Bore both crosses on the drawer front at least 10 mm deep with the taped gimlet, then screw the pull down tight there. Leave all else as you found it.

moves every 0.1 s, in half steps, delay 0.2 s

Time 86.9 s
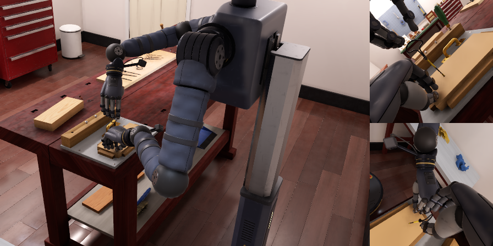C530 R449672562501600500511500401029t515525625i521569625m504569626r487569622l472571610e508611629 L449702549474592528563538432001t515461624i521445626m504445625r488444622l472442609e501653443

R490502508500386502500e434470394
R492500508502408500500e451474411
R495500505502452499500
hold
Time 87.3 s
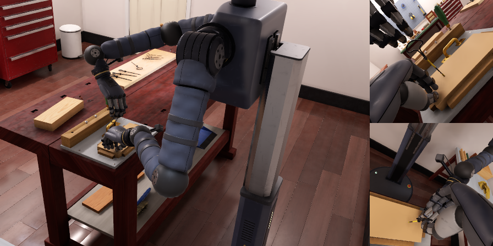C530 R447672563500600499580499439029t515525625i521569625m504569626r487569622l472571610e495607610 L449702549474592528563538432001t515461624i521445626m504445625r488444622l472442609e501653443

hold
hold
hold
R494522507499482494500
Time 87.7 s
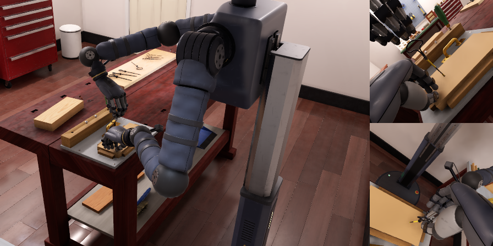C530 R447671564500600500586499450029t515525625i521569625m504569626r487569622l472571610e492606603 L449702549474592528563538432001t515461624i521445626m504445625r488444622l472442609e501653443

R493540513499468487500t500505500i500496500m500495500r500496500l500496500
R498544508500476490500t500506500i500495500m500494500r500495500l500495500 Lt501516504
R501538502t500506500i500495500m500494500r500495500l500495500
R501528504t500505500i500495500m500494500r500495500l500494500 Lt500516504
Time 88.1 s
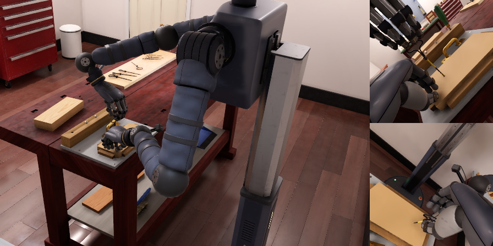C530 R447677565506600499592494462024t515527625i521567625m504566626r487567622l472569610e490607594 L449702549474592528563538432001t515461624i521445626m504445625r488444622l472442609e501653443

R501516504t500505500i500495500m500494500r500495500l500494500
R500508502500502500500t500505500i500495500m500494500r500495500l500494500
R498504500500504500500t500505500i500495500m500494500r500495500l500494500
R498502500500504500500t500505500i500495500m500494500r500495500l500494499
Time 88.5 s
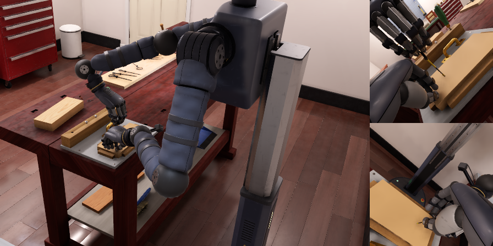C530 R447682566506600500593494464011t515534625i521561625m504559626r487561622l472562610e490609588 L449701549474592528563538432001t515460625i521445626m504445625r488444622l472442609e501653443

R498502500500504500500t500505500i500494500m500494500r500495500l500494499
R498502500500504500500t500506500i500494500m500498499r500495500l500495500
R500504500502512500500t500505498i500498499m500497498r500492500l500494500 Lt500517503
R505506497504548501500t502517493i500493496m501494496
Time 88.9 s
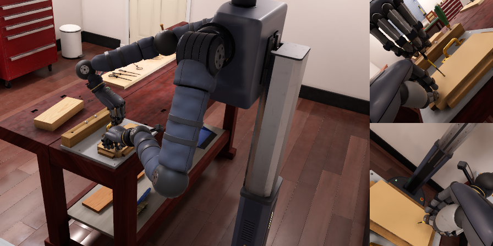C530 R447682565506600500592494461000t515540625i521554626m504553627r487555622l472555609e490610588 L449702548474592528563538432000t515460625i521445626m504445625r488444622l472442609e501653443

R510508494506588501500t504529485i499486493m501490495e539522622 Lt500518502
R512504493506608501500t506539476i498481490m501487493e558524639 Lt499518502
R511500486504614501500t507538476i498482490m501486493r501494497e569522627
R506496481504612501500t508536477r501495498e572516607
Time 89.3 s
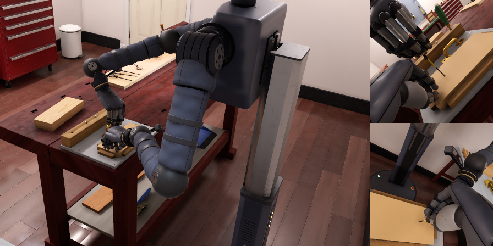C530 R449683565506600501566497425000t514544623i521551624m504553626r487548622l472550609e494613602 L449702548474592528563538432001t515461624i521445626m504445625r488444622l472442609e501653443

R501496478504608501500e564508587
R499496479503596503500r501496498e550498567
R496496483501584502500r501498499
R495496486501576502500e526496531 Lt501516504
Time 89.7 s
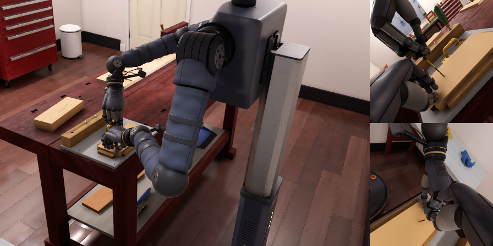C530 R450684562506600501491502400000t515547622i522551624m509552626r487547621l472550609e508616625 L449702549474592528563538432001t514461623i521445626m504445625r488444622l472442609e501653443

R493496488504574501500r501496498e520500519
R492498490504572501500r501495497e515508508
R490498489502572500500r501494497
R488498491502578500500
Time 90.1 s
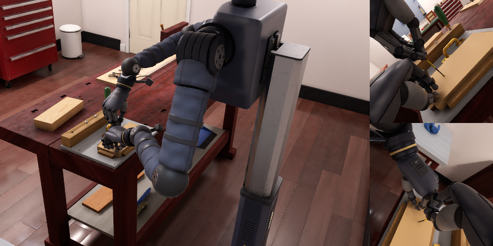C530 R450683559505600501440504420000t515547622i522551624m508552626r488548622l472550609e515615633 L449702549474592528563538432001t514461624i521445626m504445625r488444622l472442609e501653443

R485498494503590503500r501496498
R481496495505600503500
R478496497508608502500
R477496503508614502500e477552413
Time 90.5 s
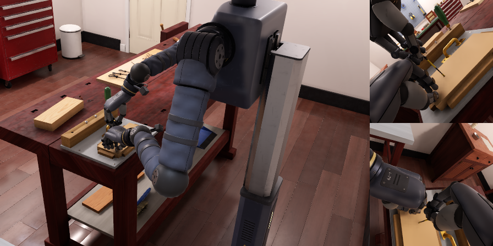C530 R448684557505600499405504469000t515547622i522551624m508552626r488547621l472550609e518623630 L449702549474592528563538432001t515461624i521445626m504445625r488444622l472442609e501653443

R478496507508618502500e469540404
R481496510506610501500t506533479r500497498e467528402
R489496510506566501500t504520489i498491495m496495496r499505500l498507501
R496496507504520499500t501493500i500508500m496513501r497522504l498517502
